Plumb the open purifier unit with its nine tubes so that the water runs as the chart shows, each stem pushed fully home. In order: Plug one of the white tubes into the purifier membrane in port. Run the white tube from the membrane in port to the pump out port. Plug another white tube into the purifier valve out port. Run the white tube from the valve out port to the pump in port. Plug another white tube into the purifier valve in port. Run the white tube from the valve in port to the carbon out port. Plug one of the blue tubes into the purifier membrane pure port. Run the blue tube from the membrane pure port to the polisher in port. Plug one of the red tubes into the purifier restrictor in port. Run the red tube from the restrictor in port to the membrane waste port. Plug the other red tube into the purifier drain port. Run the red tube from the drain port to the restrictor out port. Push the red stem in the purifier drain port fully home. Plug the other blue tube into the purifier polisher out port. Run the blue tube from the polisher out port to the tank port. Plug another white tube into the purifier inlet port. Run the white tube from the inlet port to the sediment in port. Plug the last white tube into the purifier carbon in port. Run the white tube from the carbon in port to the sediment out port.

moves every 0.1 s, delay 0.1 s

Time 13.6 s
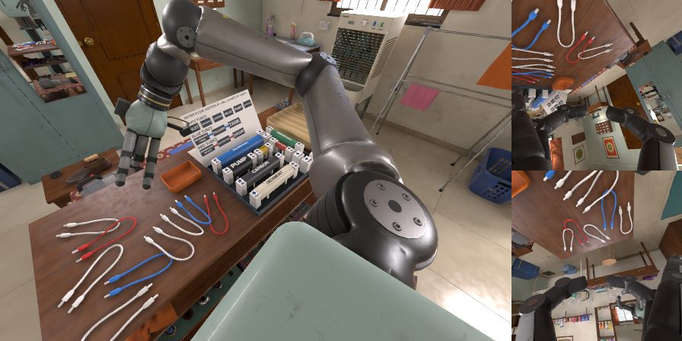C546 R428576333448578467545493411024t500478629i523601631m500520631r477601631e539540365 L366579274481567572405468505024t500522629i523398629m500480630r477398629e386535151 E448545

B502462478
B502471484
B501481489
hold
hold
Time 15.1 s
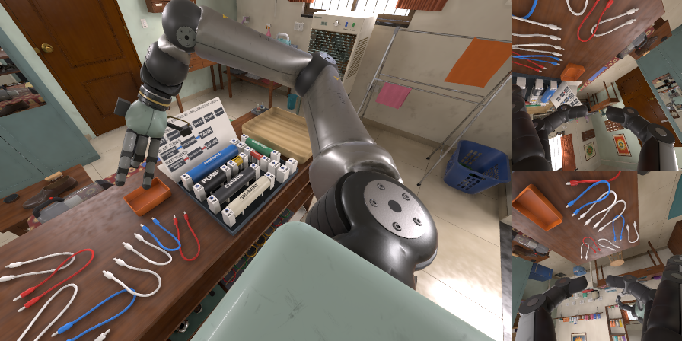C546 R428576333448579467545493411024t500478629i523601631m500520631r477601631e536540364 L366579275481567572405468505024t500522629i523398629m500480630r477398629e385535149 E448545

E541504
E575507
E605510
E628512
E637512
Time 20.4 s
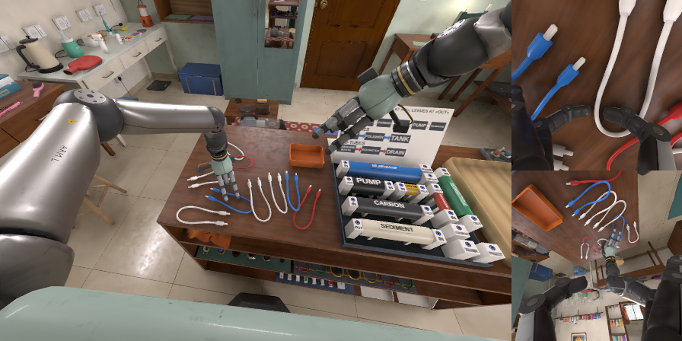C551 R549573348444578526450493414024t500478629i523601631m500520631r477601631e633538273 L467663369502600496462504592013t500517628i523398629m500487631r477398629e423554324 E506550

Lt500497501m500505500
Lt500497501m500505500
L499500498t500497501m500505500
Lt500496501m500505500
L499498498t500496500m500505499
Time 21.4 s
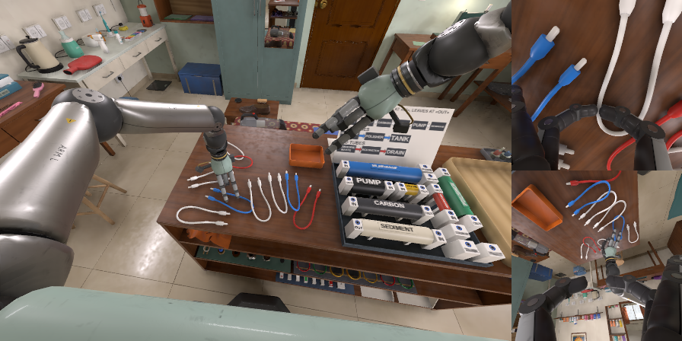C551 R549573348444578526450493414024t500478629i523601631m500520631r477601631e633538273 L468662368502600496462505592001t500513630i523398630m500494632r477398630e423553324 E506550

L499499499t500490494i500506505m500515490r500506505
Li500506505r500506505
Li500506505r500506505
Li500507505r500506505
Li500507504r500507505
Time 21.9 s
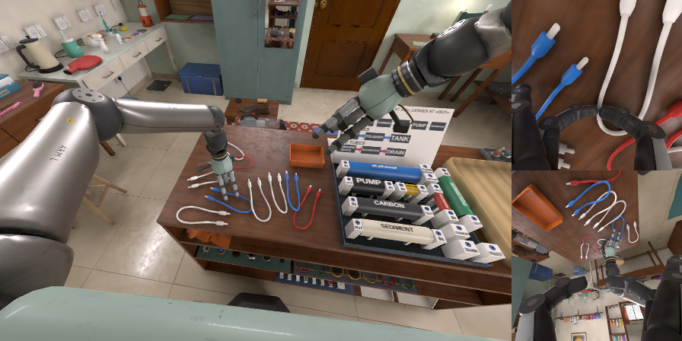C551 R549573348444578526450493414024t500478629i523601631m500520631r477601631e633538273 L468662368502600496462505592000t500512630i523406637m500494632r477404635e422553324 E506550

L499498499i500505503
L499492499i500506503
L499485499i500507504r500506504
L499477499501500500500r500506504
L500470499502500499500i500506503r500505503
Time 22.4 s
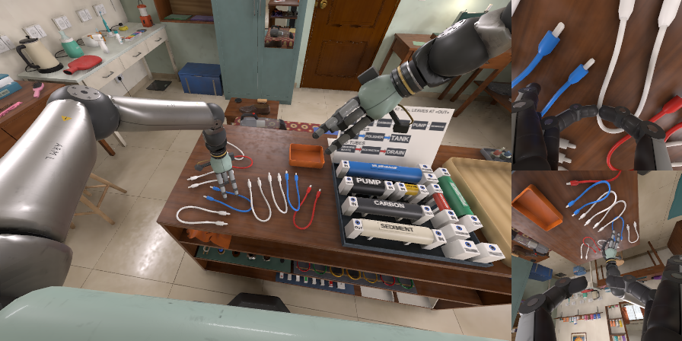C551 R549573348444578526450493414024t500478629i523601631m500520631r477601631e633538273 L467658368502600496462505592000t500512630i523416642m500494632r477411640e421550323 E506550

L499463498504500498500
L499457498506500496500
L499451499508500494500i500502501r500502501e472474487
L498449498510499493500r500502501e471473484
L499447498510499492500r500502501
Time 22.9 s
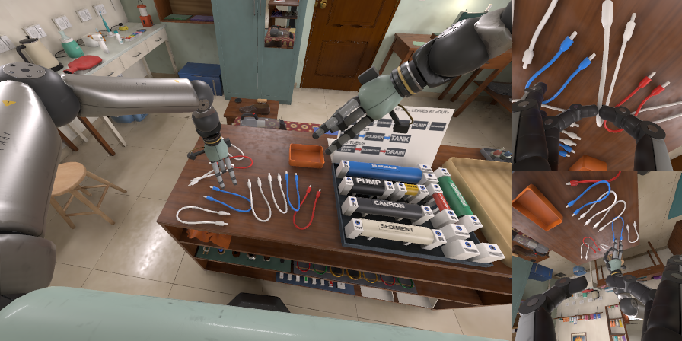C551 R549574348444578526450493414024t500478629i523601631m500520631r477601631e633538273 L467636368509599508462496592000t500512630i523421645m500494632r477416643e406537317 E506550

L499447498509499492500i500501500r500502501
L499446499509499491500r500502501
L499448499509499490500
L500448498509499489500
L500449497509500488500r500501500
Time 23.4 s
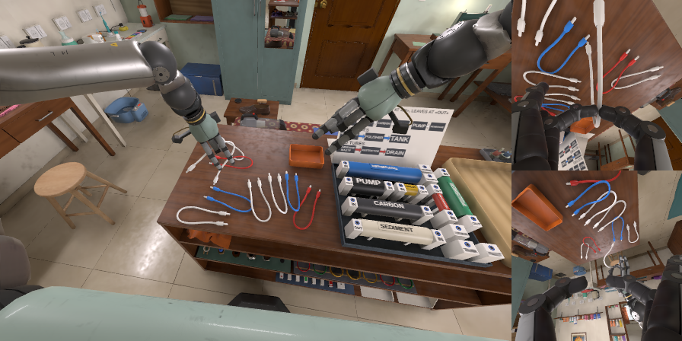C551 R549574348444578526450493414024t500478629i523601631m500520631r477601631e634538273 L467607369525593526458486590000t500512630i523423645m500495632r477418644e390530304 E506550

L501449497510500487500e473496474
L502451497509500485500r500502500e476499475
L503454497508501484500r500503501e478505477
L504457497507502484500e480508479
L507462496506503484500e483510482
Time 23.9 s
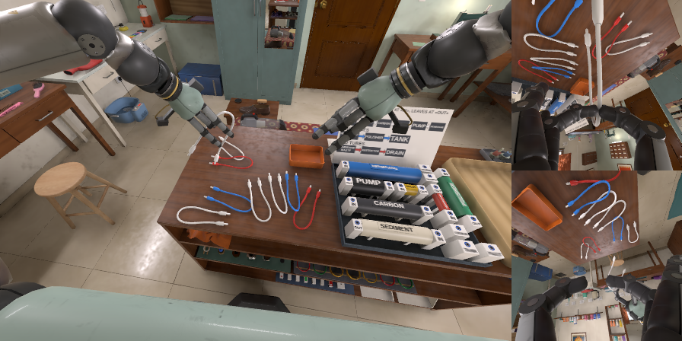C551 R550574348444578526450493414024t500478629i523601631m500520631r477601631e634538273 L469580368548577541454483587000t500512630i523423645m500495632r477421644e376531291 E506550

L508465496505504483500e485512484
L509467495505505483500e487513486
L510469494504506483500e489510487
L512473494503507484500e491511491
R495499499 L514478494503508484500e495513496
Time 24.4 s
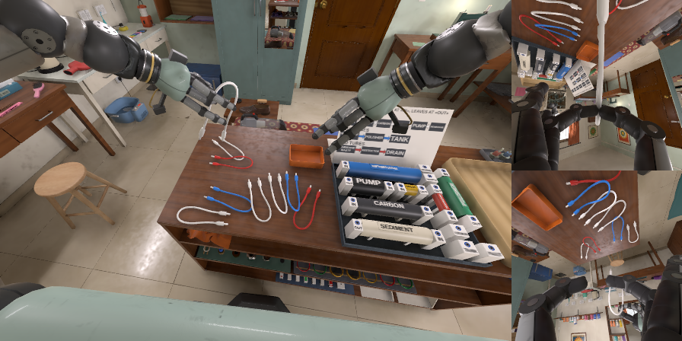C551 R550574348444579526450493414024t500478629i523601631m500520631r477601631e634538273 L475562366573555541458489590000t500512630i523423645m500495632r477422645e369536283 E506550

R475499503499498502500 L517484493501509484500e496513499
R455500506498495503500 L518489492500510485500e500510503
R446500507498494503500 L519493492500511486500
R445499507498495503500 L521494491500512486500
R445498507499495503500 L522494490500512485500
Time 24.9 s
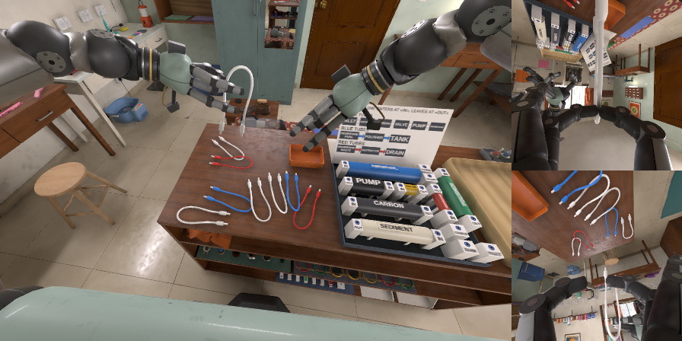C551 R530574351439577520456488411024t500478629i523601631m500520631r477601631e623538287 L485555362591532527473497596000t500512630i523423645m500495632r477422645e370542284 E506550

R452499505499496503500 L520494490500511487500
R473499502 L512497494500507492500
R492499499500499501500 L505498497
hold
hold
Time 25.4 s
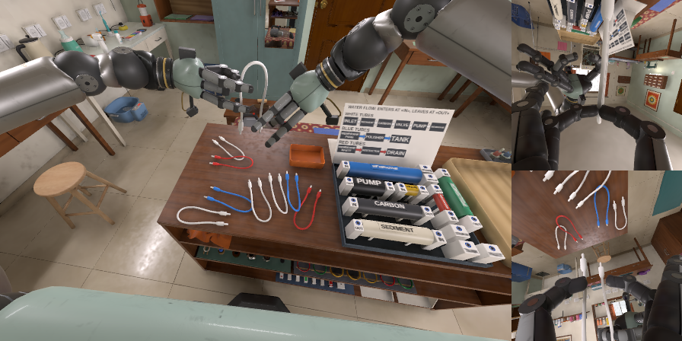C551 R514574353436576515461485409024t500478629i523601631m500520631r477601631e615537295 L492553359597517514486501599000t500512630i523423645m500495632r477422645e371545287 E506550

hold
R501499499
R502499500 L500500500
L501500499
hold
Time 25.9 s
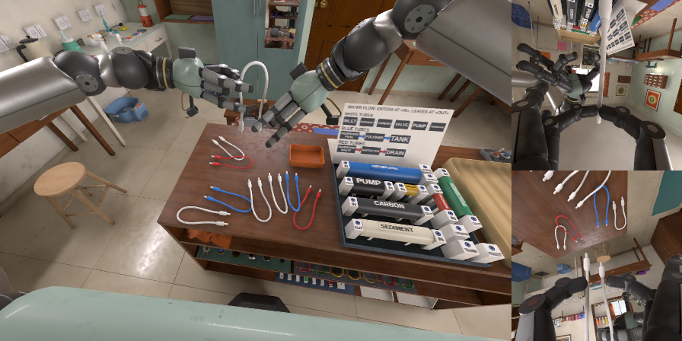C551 R514574353436575515461485409024t500478629i523601631m500520631r477601631e615538295 L492553359597517514486501599000t500512630i523423645m500495632r477422645e371545288 E506550

hold
hold
hold
hold
hold
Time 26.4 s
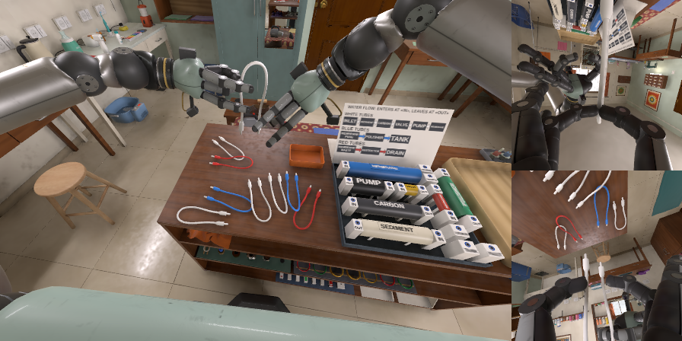C551 R514574353436575515461485409024t500478629i523601631m500520631r477601631e615538295 L492553359597517514486501599000t500512630i523423645m500495632r477422645e371545288 E506550

hold
R493508507500505500500
R484516515500510499500
R481517516500510498500
R482512514500507499500
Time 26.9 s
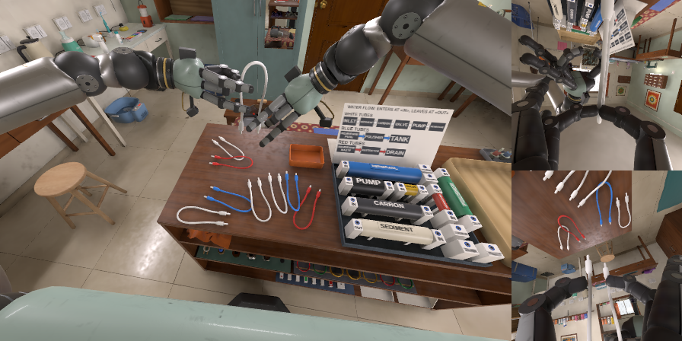C551 R510578358439576521453486413024t500478629i523601631m500520631r477601631e610539299 L492553359597517514486501599000t500512630i523423645m500495632r477422645e371545288 E506550

R483507511500504500500e482498511
R485504508 L501499498
R492501504501501500500
R498500500
hold
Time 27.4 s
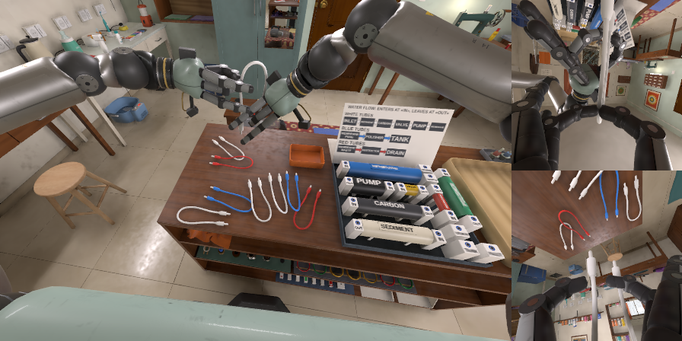C551 R502582363440577524448486416024t500478629i523601631m500520631r477601631e604539302 L492553359597517514486501599000t500512630i523423645m500495632r477422645e372545288 E506550

hold
hold
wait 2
R501499498
hold
hold
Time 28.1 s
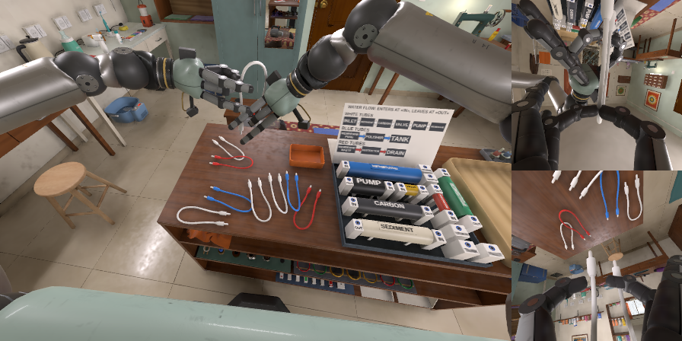C551 R502582363440577524448486416024t500478629i523601631m500520631r477601631e604539302 L492553359597517514486501599000t500512630i523423645m500495632r477422645e371545288 E506550

R502498500t500502500i500502498m500498500r500502498
Rt500505500m500495500
R502499500m500495500
Rt500504500m500495500
R501499499t500503500m500495500
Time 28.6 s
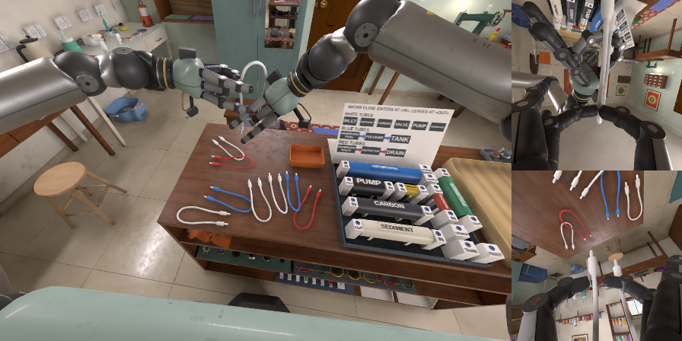C551 R503581363440577524448486416014t500483629i523600631m500515631r477600631e604539302 L492553359597517514486501599000t500512630i523423645m500495632r477422645e371545288 E506550

Rt500503500m500495500
Rt500503500m500495500
Rt500504500m500495500
Rt500504500m500495500
Rt500505500m500495500
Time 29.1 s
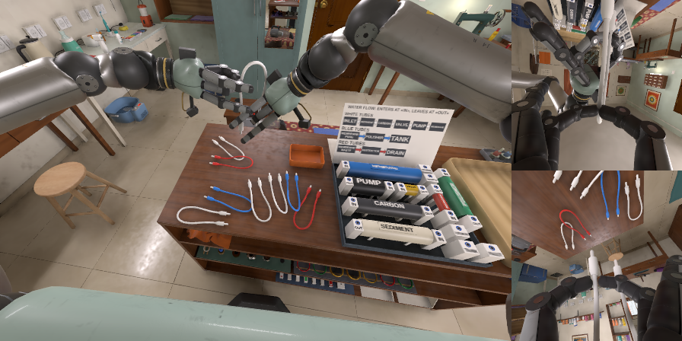C551 R503581364440577524448486416004t500486630i523600631m500508631r477600631e604539302 L492553359597517514486501599000t500512630i523423645m500495632r477422645e371545288 E506550

Rt500505499m500494499
Rt500506499m500494499
Rt500503497i500502498m500494496r500502498
Rt500507495i500499500m500488493r500499500
R502499499500500499500t500511492i500496503m500483488r500496503 L500499499
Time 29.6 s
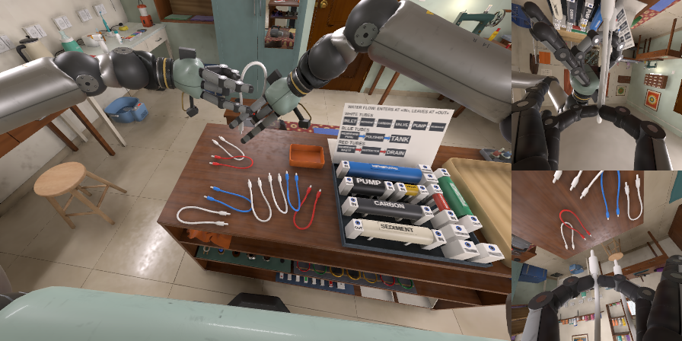C551 R503581364440577524448486416002t500487630i523599632m500508632r477599632e604539302 L492553359597517514486501599000t500512630i523423645m500495632r477422645e371545288 E506550

R507499501503500492500i500494505m500483488r500494505 L495498498t500497496i500493497m500505494r500494497
R512499504506500487500t500511493i500495504m500483489r500495504 L488496496t500509499i500486492m500489498r500483491
R508498502505500490500i500497502r500497502 L481495495t500517500i500479487m500478499r500482489
R503499499502500496500t500508495i500497502m500488493r500497502 L476494495t500520501m500476500r500484490
Rt500506497i500497502m500492496r500497502 L474494495t500514501i500489492
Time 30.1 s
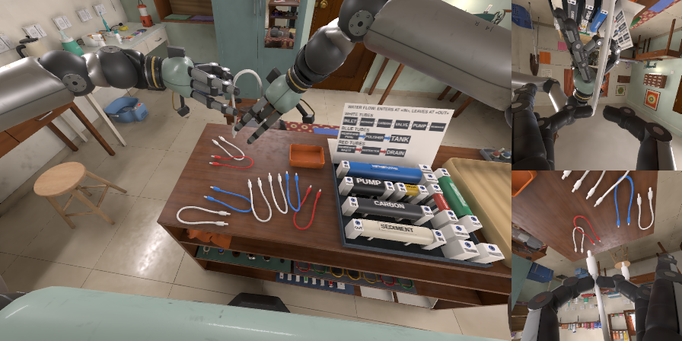C551 R506581365451582529447498415001t500488630i523590639m500507631r477590639e601533303 L483551358597517514485500599034t500527630i523403633m500475631r477405636e368546282 E506550

Ri500497502r500497502 L472494495i500493494m500492500r500494495
Ri500497502r500497502 L470492496m500498500
Rm500491495 L468490496i500497498
L466488496t500500499r500496496
L465485497
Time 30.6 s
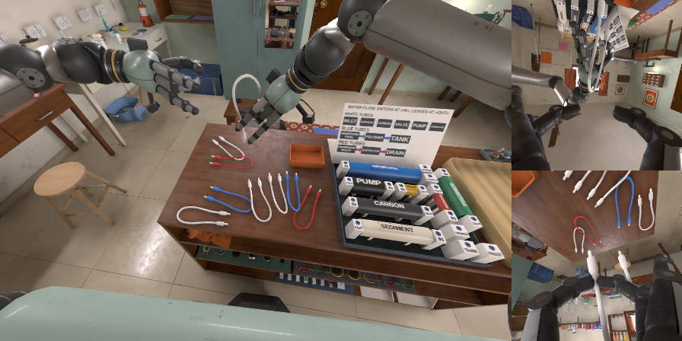C551 R506581365451582529447498415001t500488630i523587641m500507631r477587641e601533303 L466547356597517514485501599043t500531630i523397629m500471631r477401633e363547272 E506550

L465484498
L467484499
L480490499
L494496499
hold
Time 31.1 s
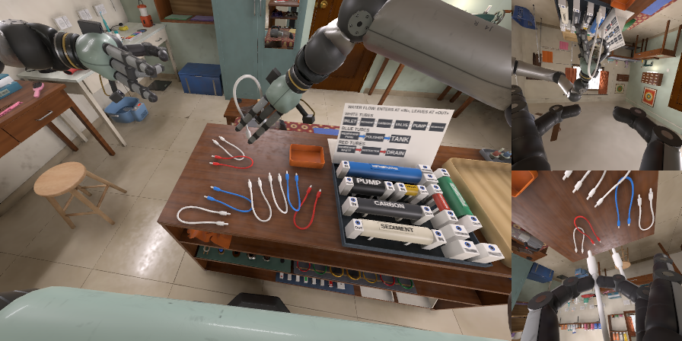C551 R506581365451582529447498415001t500488630i523587641m500507631r477587641e601533303 L453541356598517514485501599043t500531629i523397629m500471631r477402633e361547267 E506550

hold
L502499498
hold
hold
L502498497
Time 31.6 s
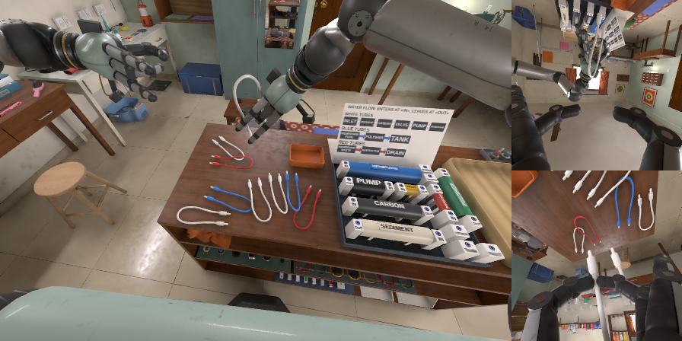C551 R506581365451582529447498415001t500488630i523587641m500507631r477587641e601533303 L453541356598517514486501599043t500531629i523397629m500471631r477402633e361547267 E506550

hold
L502499498
hold
hold
R520498500
R539496502
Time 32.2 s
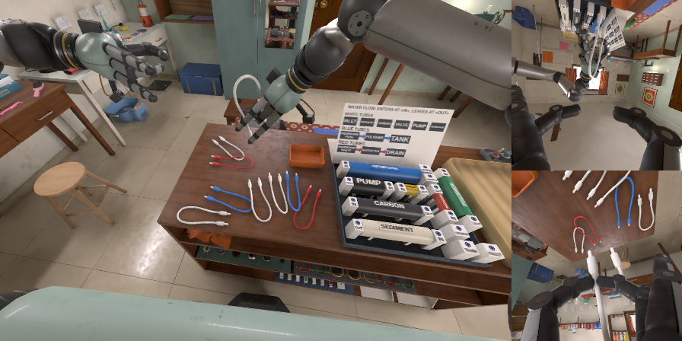C551 R510581365451583529447498415001t500488630i523587641m500507631r477587641e604533302 L453541355598517514486501599043t500531629i523397629m500471631r477402633e362547267 E506550

R547496503500501501500
R547496502
R545496502500500501500
R543496503500500501500
R544496503500501501500e519500483 Lr500496496
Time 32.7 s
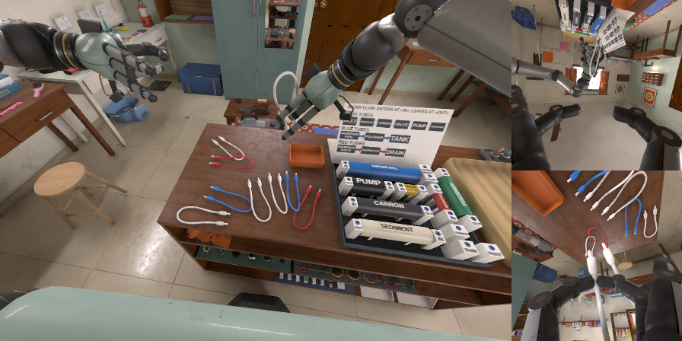C551 R536579368450582529446497416001t500488630i523587641m500507631r477587641e617536292 L453541355598517514486501599043t500531629i523397629m500471631r477402633e361547267 E506550

R545496502e517498483
R546496502
R545496503499501501500
R545496503
R545497503 L501499499r500496496
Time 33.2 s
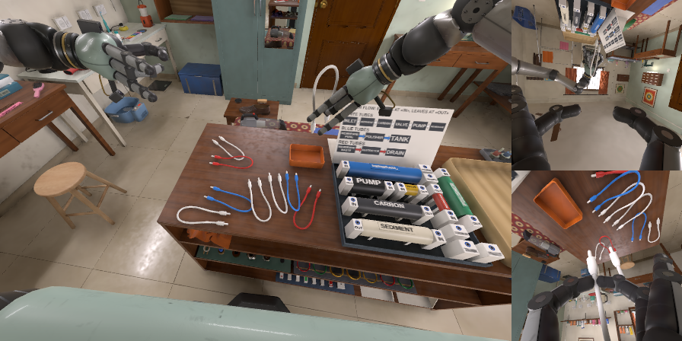C551 R558578370449581529445496416001t500488630i523587641m500507631r477587641e626535283 L453541356597517514486501599043t500531629i523397629m500471631r477403634e361547267 E506550

R545497503e508493488
R544496502500501500500e507489487
R544495502500501501500e505492490
R545496502e502490493 Lr500496497
R544497503500501500500e499485495
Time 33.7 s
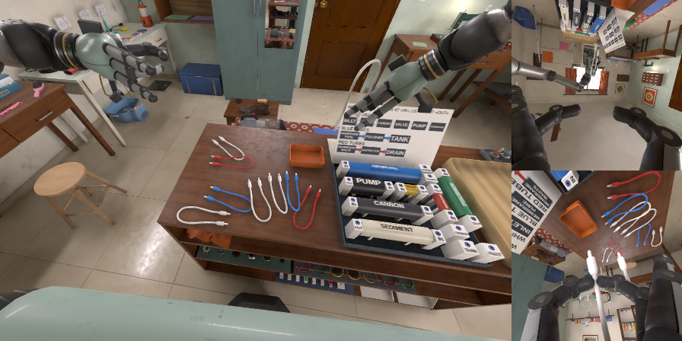C551 R585576372448580530445496417001t500488630i523587641m500507631r477587641e630531277 L453541356597517514486501599043t500531629i523397629m500471631r477402634e361547267 E506550

R544497503500501500500e497487498
R540499503e494488502 Lr500496496
R536502503500501501500e494490503
R524510502e496498505 Lr500496497
R512519502
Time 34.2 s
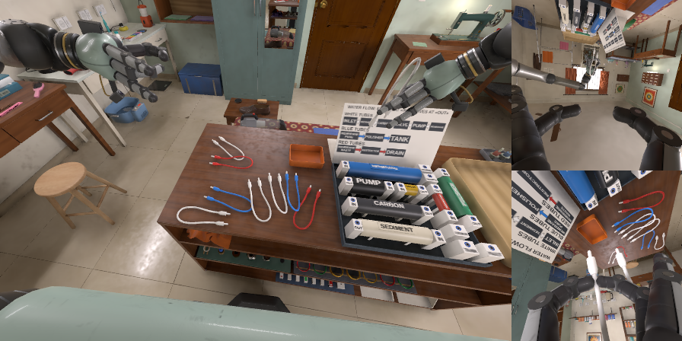C551 R603578374448579531444495418001t500488630i523587641m500507631r477587641e628526276 L453541356597517514486501599043t500531629i523397629m500471631r477401632e361547267 E506550

R500528502
R492532502 Lr500499499
R489535502500500500500
R489535502
R489535501
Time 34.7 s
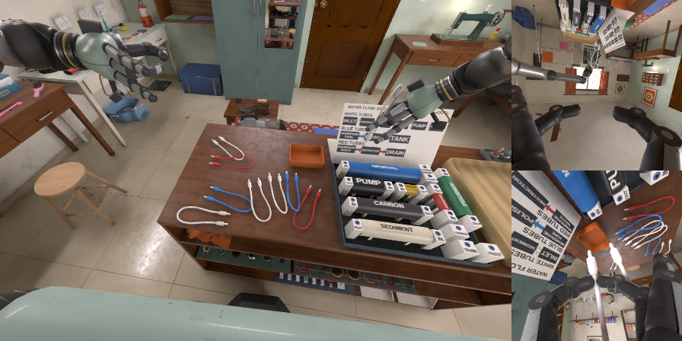C551 R600596376448580530444494418001t500488630i523587641m500507631r477587641e630535277 L453541356597517514486501599043t500531629i523397629m500471631r477398629e361547267 E506550

R489534501500500501500
R489535501
R489535502
R489535502
R490532502
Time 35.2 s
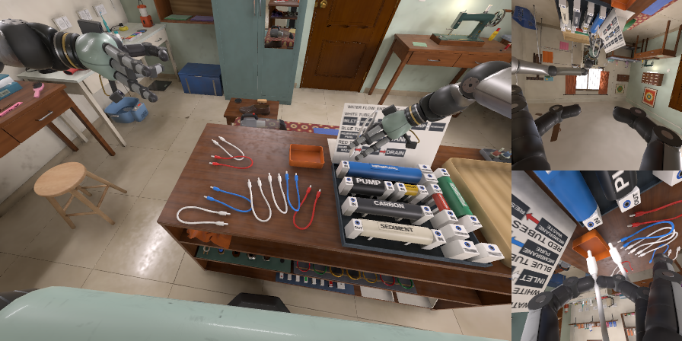C551 R594616377447580530444494418001t500488630i523587641m500507631r477587641e630545279 L453541356597517514486501599043t500531629i523397629m500471631r477398629e361547267 E506550

R494519500
R498506499
hold
hold
hold
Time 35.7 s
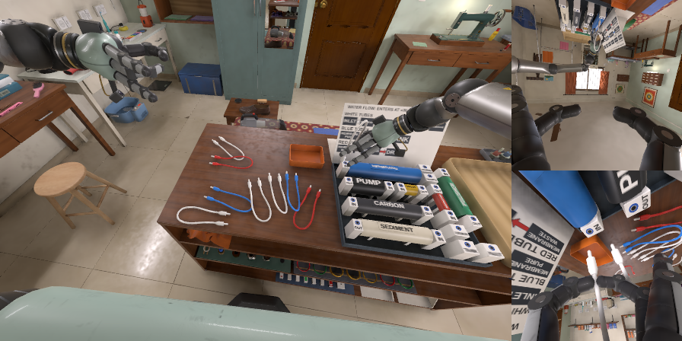C551 R592621378448580530444494418001t500488630i523587641m500507631r477587641e630547280 L453541355597517514486501599043t500531629i523397629m500471631r477398629e361547267 E506550

hold
hold
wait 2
R501508497499501502500
R503517496498501502500
R503520496498501502500
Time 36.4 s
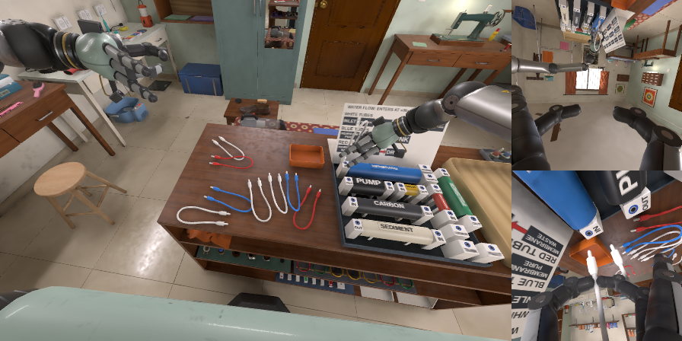C551 R593626377446579529443491418001t500488630i523587641m500507631r477587641e630549281 L453541356597517514486501599043t500531629i523397629m500471631r477398629e361547267 E506550

R501516498
R499509498
R499502498499500500500
hold
hold
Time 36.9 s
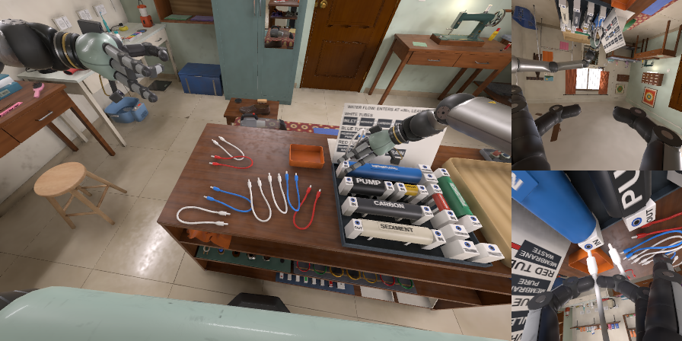C551 R593629377446579528443490419001t500488630i523587641m500507631r477587641e630552281 L453541355597517514486501599043t500531629i523397629m500471631r477398629e361547267 E506550

hold
R501502499501501500500
R500505500
R499506500
R498504500
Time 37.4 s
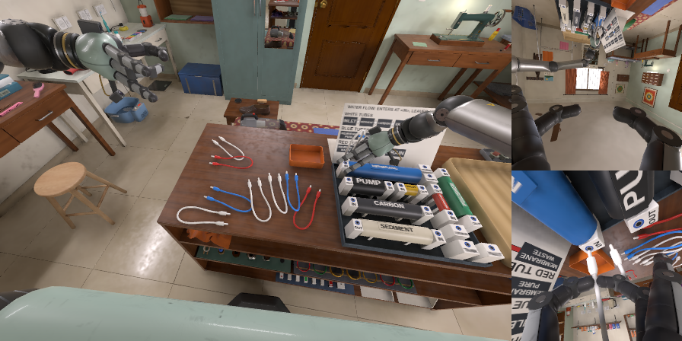C551 R593631377446579529442490419001t500488630i523587641m500507631r477587641e629553281 L453541356597517514486501599043t500531629i523397629m500471631r477398629e361547267 E506550

R498503500
R497503500
R498503500499500501500
R500502500497500502500
R502503501496500503500
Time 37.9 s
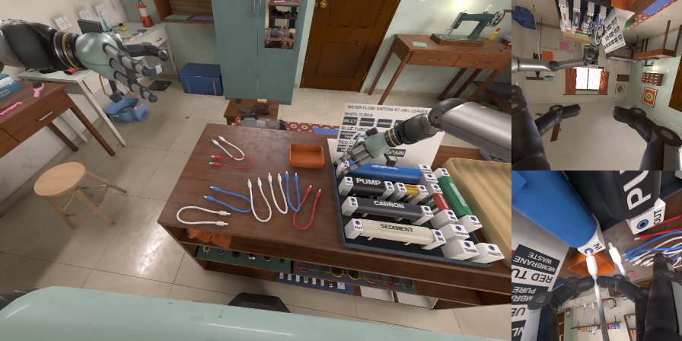C551 R592633378445579527442488419001t500488630i523587641m500507631r477587641e628554283 L453541356597517514486501599043t500531629i523397629m500471631r477398629e361547267 E506550

R503505501496500504500
R503507499497500503500
R501509496t500507496m500489494
R501509496t500508496m500487493
Rt500509495m500486492
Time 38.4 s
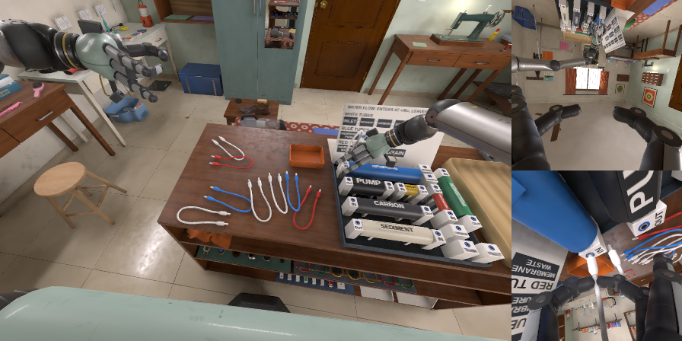C551 R593635378442577525443483420001t500488629i523587641m500507631r477587641e626555286 L453541356597517514486501599043t500531629i523397629m500471631r477398629e361547267 E506550

Rm500485491
R500504497t500510494m500483490
hold
hold
R501505497m500484490
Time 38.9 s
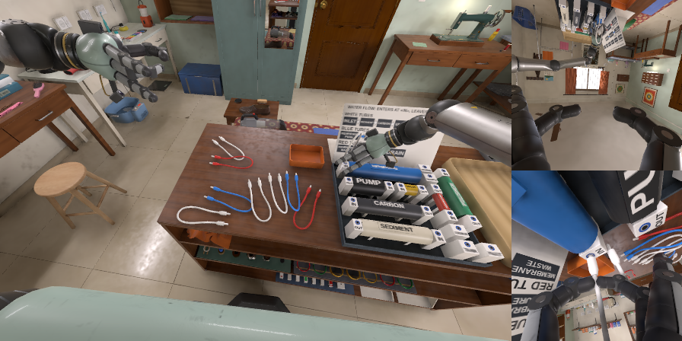C551 R593635378442577525443483420000t500489629i523587641m500507630r477587641e626555286 L453541356597517514486501599043t500531629i523397629m500471631r477398629e361547267 E506550

R501507496
R501512495
R502516494m500484491
R502516494
R501517494
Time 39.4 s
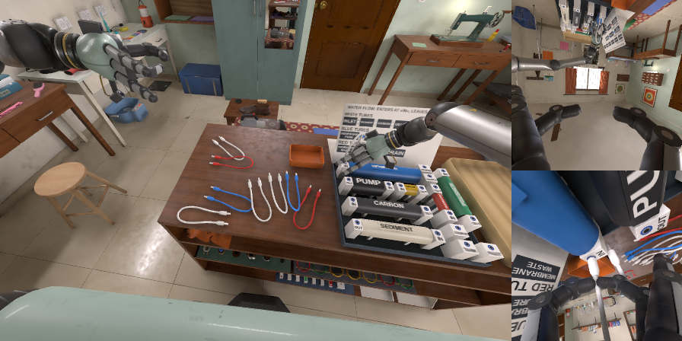C551 R594637378442577525443483419000t500490627i523587641m500507629r477587641e626556286 L453541356598517514486501599043t500531629i523397629m500471631r477398629e361547268 E506550

R499514496
R498515496
R498516496
R498517496t500509497
R498517495
